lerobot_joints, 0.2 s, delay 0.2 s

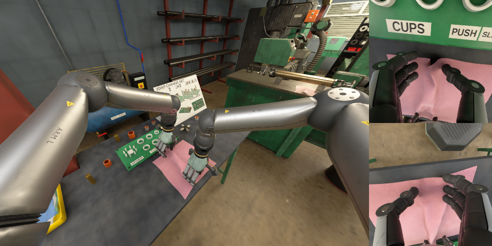R joints 106 15 -113 105 -63 16 39, 453 -13 10, -11 9 -99, -76 64 15, 45, tips 0 -32 145, 23 31 147, 0 31 146, -23 31 147. L joints 110 12 -131 78 -65 30 -68, 590 150 10, -11 9 -99, 76 -64 -14, 44, tips 0 30 145, 23 -31 147, 0 -31 147, -23 -31 146. Torso joints 651. Base. Head 6 37. Camera 142 8 560, 79 8 -61, 10 -100 0
{"right_j1.pos": 105.6, "right_j2.pos": 15.4, "right_j3.pos": -112.7, "right_j4.pos": 104.5, "right_j5.pos": -63.1, "right_j6.pos": 16.4, "right_j7.pos": 39.3, "right_grip.pos": 36, "right_thumb_x.pos": 0.0, "right_thumb_y.pos": -31.7, "right_thumb_z.pos": 144.7, "right_index_x.pos": 23.0, "right_index_y.pos": 30.9, "right_index_z.pos": 146.8, "right_middle_x.pos": 0.0, "right_middle_y.pos": 30.9, "right_middle_z.pos": 146.4, "right_ring_x.pos": -23.0, "right_ring_y.pos": 30.6, "right_ring_z.pos": 146.8, "left_j1.pos": 110.1, "left_j2.pos": 11.9, "left_j3.pos": -131.2, "left_j4.pos": 77.7, "left_j5.pos": -65.4, "left_j6.pos": 29.9, "left_j7.pos": -67.6, "left_grip.pos": 35, "left_thumb_x.pos": 0.0, "left_thumb_y.pos": 30.5, "left_thumb_z.pos": 144.5, "left_index_x.pos": 23.0, "left_index_y.pos": -30.9, "left_index_z.pos": 146.5, "left_middle_x.pos": 0.0, "left_middle_y.pos": -31.2, "left_middle_z.pos": 146.7, "left_ring_x.pos": -23.0, "left_ring_y.pos": -30.8, "left_ring_z.pos": 146.4, "t1.pos": 651.4, "forward.pos": 0.0, "left.pos": 0.0, "turn_left.pos": 0.0, "pan.pos": 5.6, "tilt.pos": 37.3}

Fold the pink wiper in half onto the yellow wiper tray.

{"right_j1.pos": 106.6, "right_j2.pos": 12.2, "right_j3.pos": -113.3, "right_j4.pos": 106.5, "right_j5.pos": -64.9, "right_j6.pos": 11.6, "right_j7.pos": 43.5, "right_grip.pos": 35, "right_thumb_x.pos": 0.0, "right_thumb_y.pos": -29.9, "right_thumb_z.pos": 144.5, "right_index_x.pos": 23.0, "right_index_y.pos": 30.9, "right_index_z.pos": 146.8, "right_middle_x.pos": 0.0, "right_middle_y.pos": 31.1, "right_middle_z.pos": 146.4, "right_ring_x.pos": -23.0, "right_ring_y.pos": 30.0, "right_ring_z.pos": 146.7, "left_j1.pos": 109.0, "left_j2.pos": 16.4, "left_j3.pos": -127.4, "left_j4.pos": 81.9, "left_j5.pos": -65.3, "left_j6.pos": 24.1, "left_j7.pos": -66.3, "left_grip.pos": 34, "left_thumb_x.pos": 0.0, "left_thumb_y.pos": 29.8, "left_thumb_z.pos": 145.0, "left_index_x.pos": 23.0, "left_index_y.pos": -31.0, "left_index_z.pos": 146.5, "left_middle_x.pos": 0.0, "left_middle_y.pos": -31.3, "left_middle_z.pos": 146.6, "left_ring_x.pos": -23.0, "left_ring_y.pos": -30.6, "left_ring_z.pos": 146.6, "t1.pos": 651.6, "forward.pos": 0.0, "left.pos": 0.0, "turn_left.pos": 0.0, "pan.pos": 5.6, "tilt.pos": 37.3}
